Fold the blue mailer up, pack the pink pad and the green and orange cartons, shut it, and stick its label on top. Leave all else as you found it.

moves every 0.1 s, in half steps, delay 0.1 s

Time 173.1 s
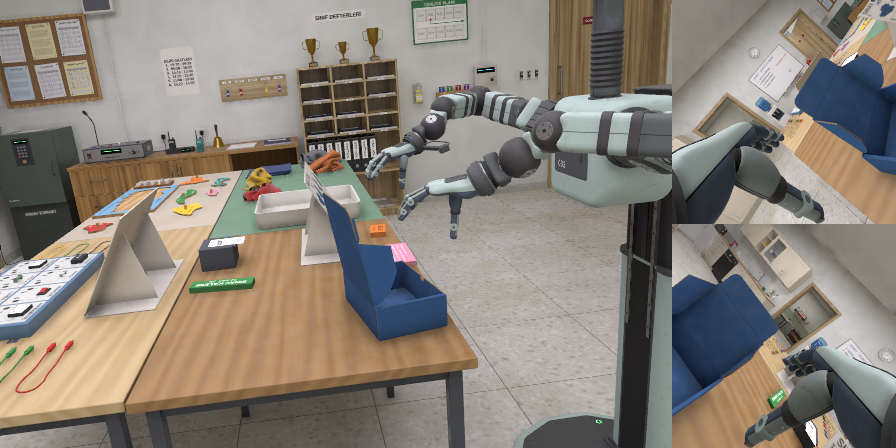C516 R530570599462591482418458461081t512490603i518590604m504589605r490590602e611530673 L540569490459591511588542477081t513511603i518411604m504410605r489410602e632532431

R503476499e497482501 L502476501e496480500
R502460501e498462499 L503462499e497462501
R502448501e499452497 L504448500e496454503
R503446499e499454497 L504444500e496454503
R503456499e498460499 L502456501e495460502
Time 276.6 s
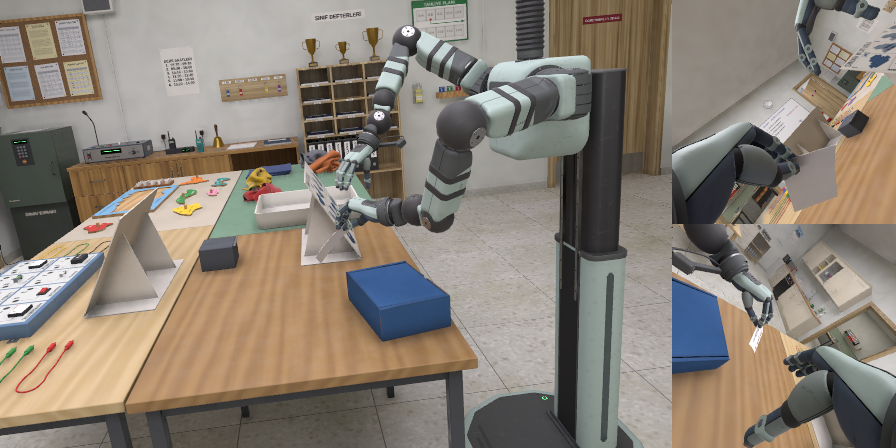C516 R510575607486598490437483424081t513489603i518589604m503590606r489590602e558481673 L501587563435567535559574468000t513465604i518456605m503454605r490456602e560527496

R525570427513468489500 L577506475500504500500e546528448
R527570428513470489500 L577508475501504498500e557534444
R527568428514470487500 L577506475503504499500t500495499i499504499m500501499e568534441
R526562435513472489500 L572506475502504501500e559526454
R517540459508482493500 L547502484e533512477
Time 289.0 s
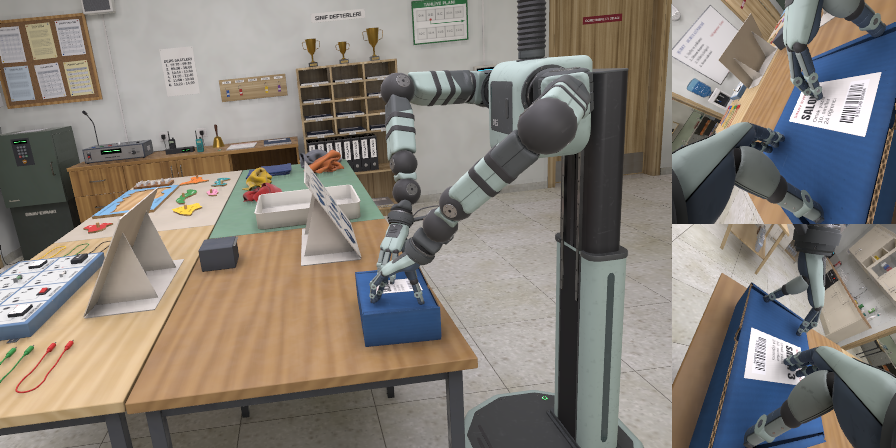C516 R531619557502600504445505416081t513489603i518589604m503591605r489590602e543513619 L525619520496600500593504463081t513510603i518412605m504410605r490410602e588527471

R542500502m501498500
R541500504
R541498504
R536496501
R512482495m500501500e501494498
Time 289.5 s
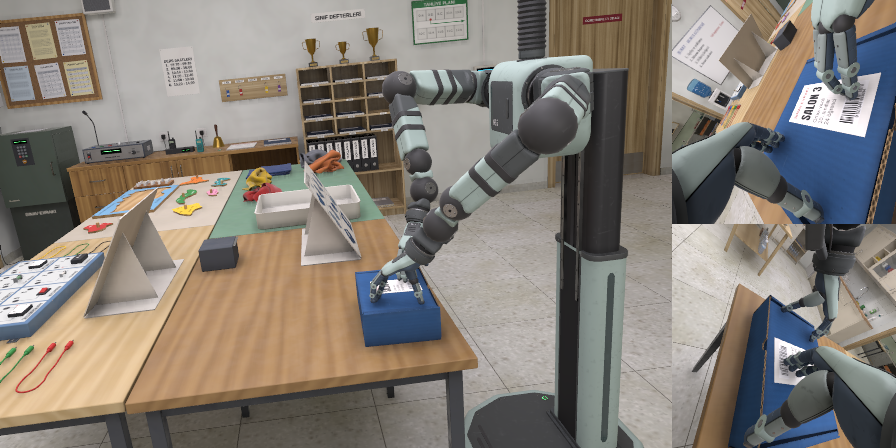C516 R542619558502600504445505416081t513489603i518589604m504589605r489590602e544513617 L525619520496600500593504463081t513510603i518412605m503411605r490410602e588527471

R482468486
R446474478
R422490472
R416502471
R425510475
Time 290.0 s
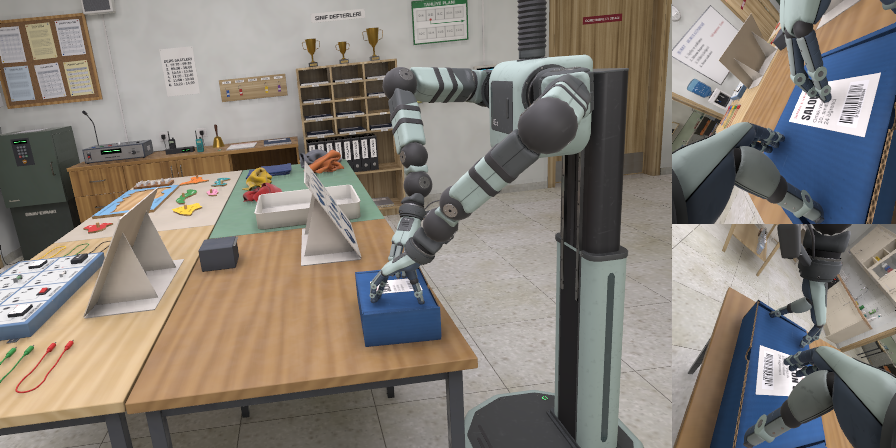C516 R535614553502600505445505416081t513489603i518589604m504590605r489590602e545511617 L525619520496600500593504463081t513510603i518412605m503410605r490410602e588527471

R453520486
R484526496
R515518501e497522505 Lm500496499
R533506502e493516512 Le496508503
R541502504e496510507 Lm500496499
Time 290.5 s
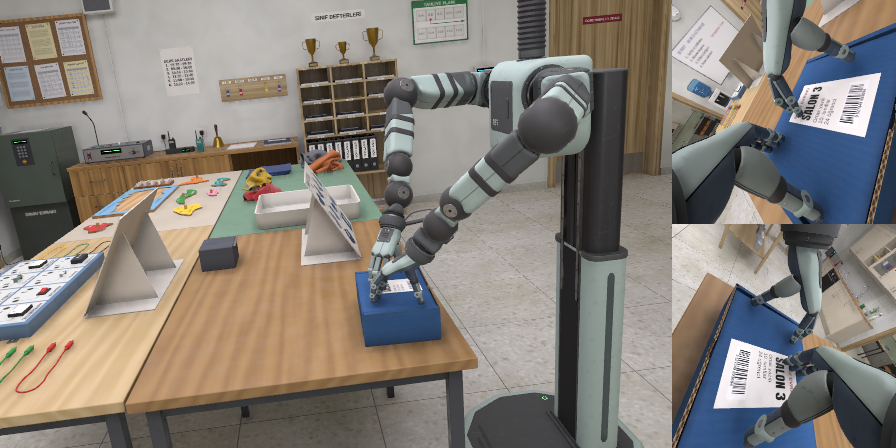C516 R525618549502600504445505416081t513489603i518589604m503590605r489590602e545517615 L525619520496600501593504463081t513510603i518412605m503410605r490410602e588527471

R543500505m500498501e499502502
R544500503
R544500503
R543500505 Lm500497501
R541500504e499508497
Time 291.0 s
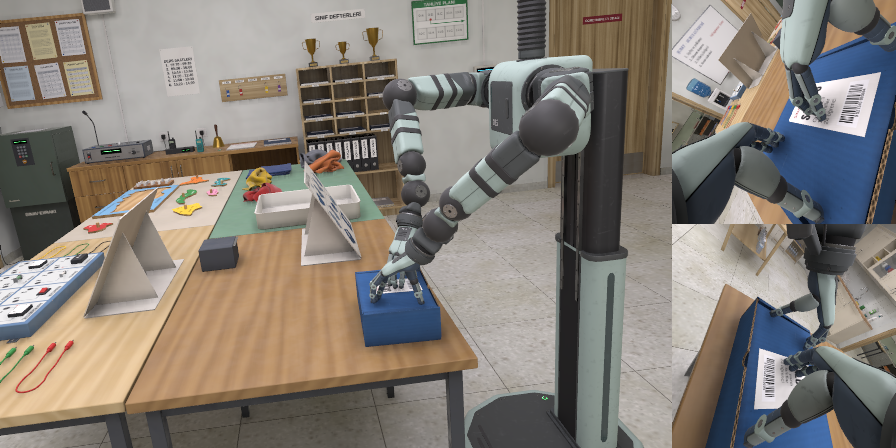C516 R536619550502600504445505416081t513489603i518589604m503590605r489590602e544517616 L525619520496600501593504463081t513510603i518412605m503410604r490410602e589528471

R539500503e494518506
R538498505e498514508
R525486504
R509474505
R499468506 Lm501497500
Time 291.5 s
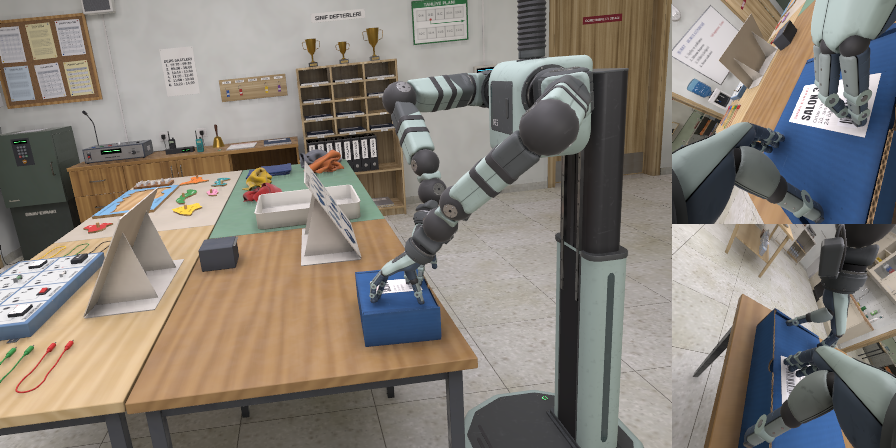C516 R546618550502600505446505416081t513489603i518589604m503589606r489590602e544519617 L525619520496600501593504463081t513510603i518412605m503410605r490410602e589528471

R501472507
R500482504
hold
hold
hold
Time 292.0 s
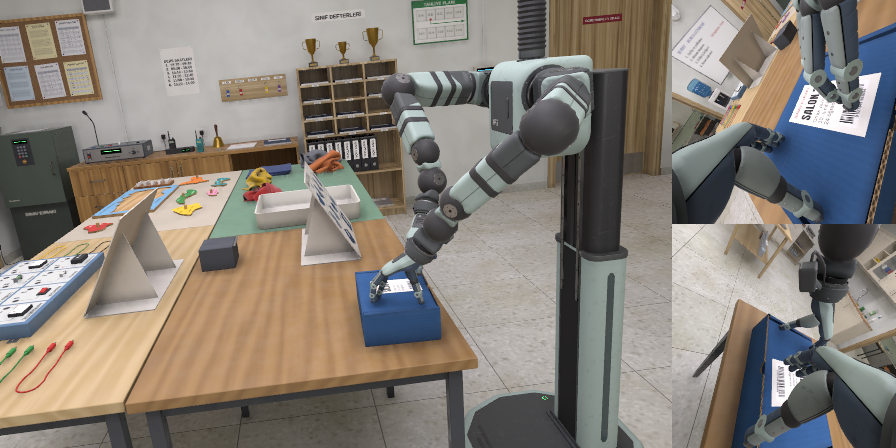C516 R546612551502600505445505416081t513489603i518589604m503589606r489590602e544514618 L525619520496600501593504463081t513510603i518412605m504410605r490410602e589528471

R499476511 L504482502
R498452524 L504454500500502496500m500497500
R499438540497504501500 L507430490501502498500m500501500
R504438552496506503500 L521424477502504501500m499502500
R504436564495510504500 L532422461502506505500m500503500
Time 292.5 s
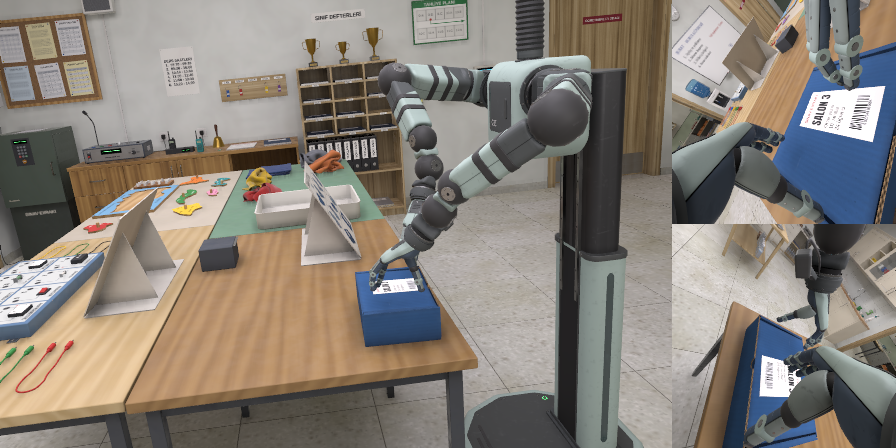C516 R545603557502600503444504417081t513489603i518589604m503589606r489590602e543507623 L526609519497600501593503462081t513510603i518412605m504408605r490410602e592524469

R502436572493512505500e501452571 L537424447502508505500
R501438578493514505500e505454580 L537424443502510505500m500501500
R500438580493514505500 L537424443502510505500
R500438580493514505500 L539424444502508505500
R501442571493512505500 L536430449503508504500
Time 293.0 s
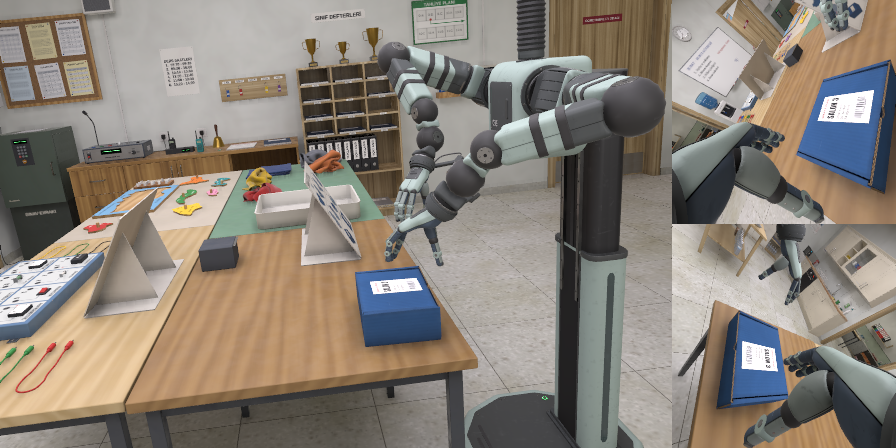C516 R545586575497600497435496424081t513489603i518589604m503589606r489590602e545493642 L535590504492600504589509455081t513510603i518412605m504410605r490410602e618522463

R503464545495508504500 L524454468
R501488519 L508482489500502500500
R498500504
hold
hold
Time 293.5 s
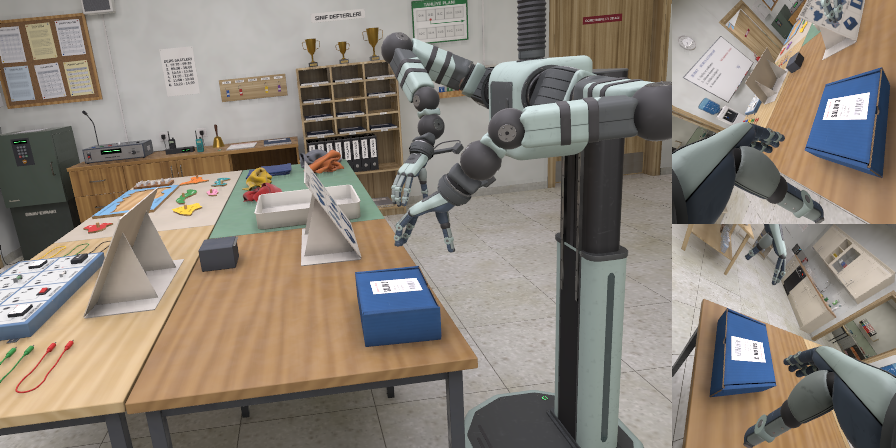C516 R545580583495600494431493428081t513489603i518589604m503589606r489590602e548487652 L539582499491599505588511453081t513510603i518412605m503410605r490410602e629525463

L505498503
R507498504
hold
hold
hold
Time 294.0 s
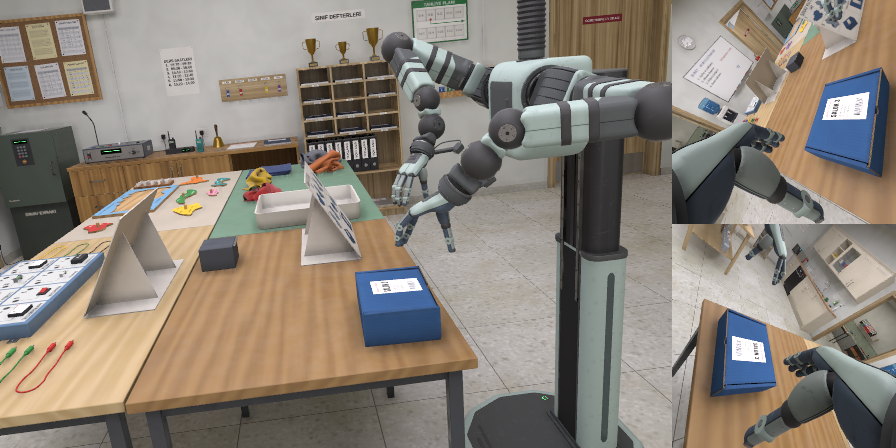C516 R546580583495600495432492427081t513489603i518589604m503589606r489590602e548486652 L540582499491599505588510453081t513510603i518412605m503410605r490410602e629525463

hold
hold
hold
hold
hold
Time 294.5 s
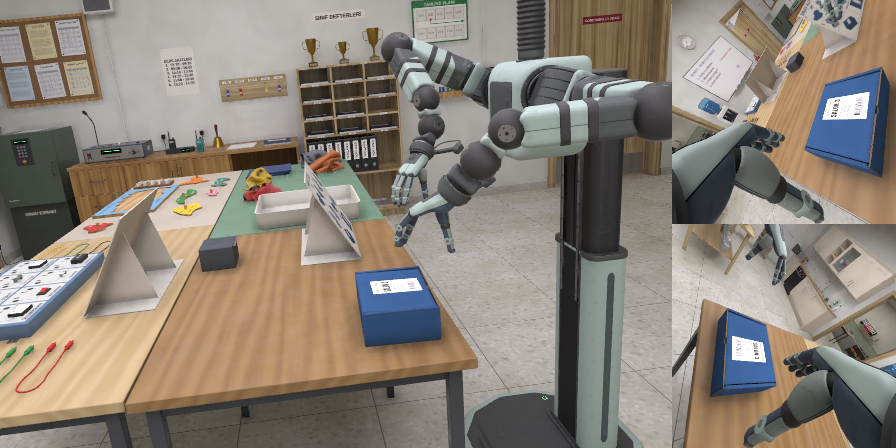C516 R545580583495600495432493428081t513489603i518589604m503589606r489590602e548486652 L539582499491599505588510453081t513510603i518412605m503410605r490410602e629525463

hold
hold
hold
hold
hold
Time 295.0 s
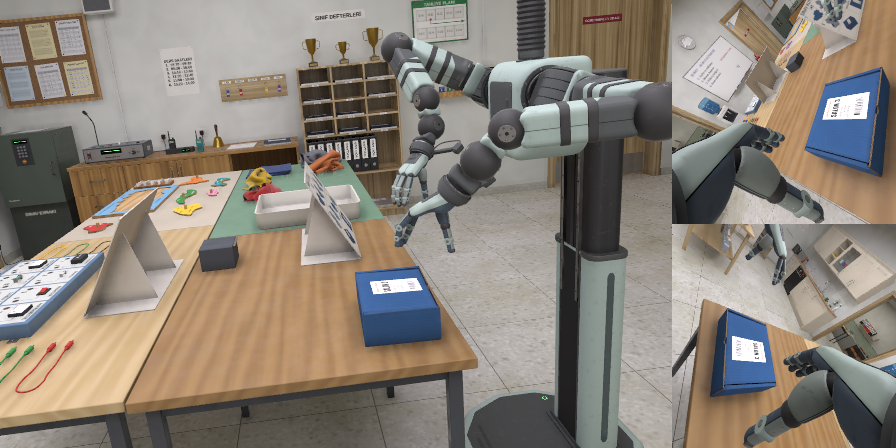C516 R545580583495600495432493427081t513489603i518589604m503589606r489590602e548486652 L539582498491599505588510453081t513510603i518412605m503410605r490410602e629525463

done
